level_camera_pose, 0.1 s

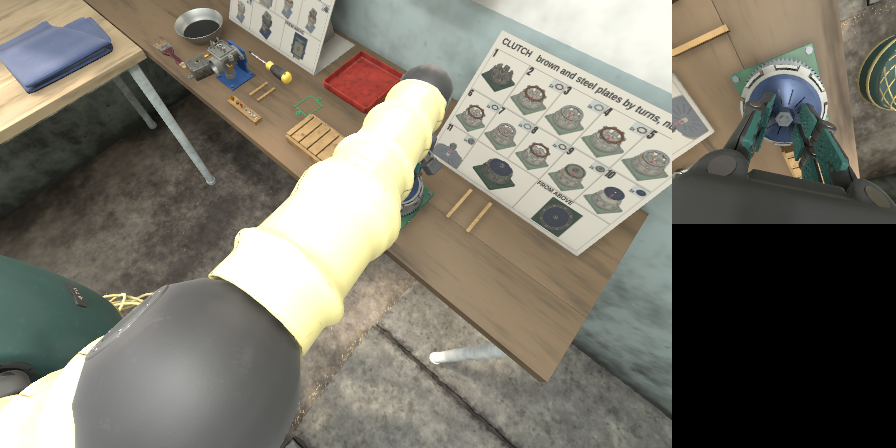R 130 596 397, -1 100 1, -98 -1 -18, 34. Base. Camera 691, -2 91 42, 100 2 0
R532649349499600501402499482034 B500500500

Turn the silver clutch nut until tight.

R532646349500600501402500482074
